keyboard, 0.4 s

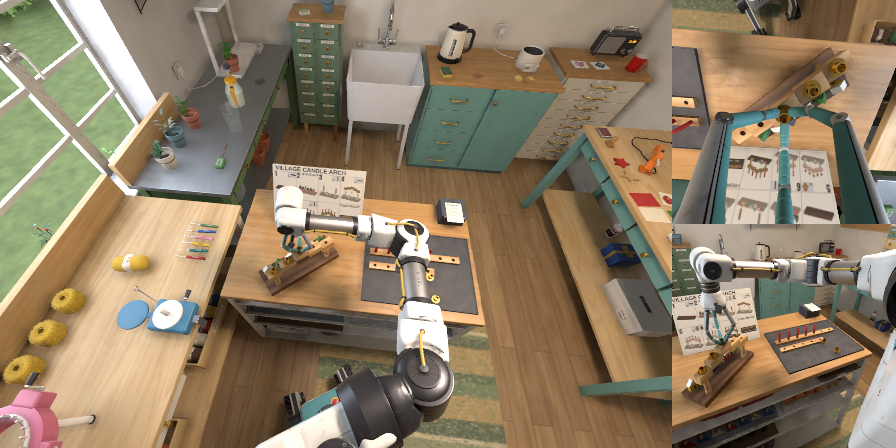R -134 962 530, 0 100 1, -84 0 54, 14, tips 0 -13 199, 12 6 200, -11 7 200. Base. Camera 1174, 1 83 56, 100 -1 0

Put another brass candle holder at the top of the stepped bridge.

> f4 x3 thumb 0 -5 2 index 9 5 4 middle -7 3 3
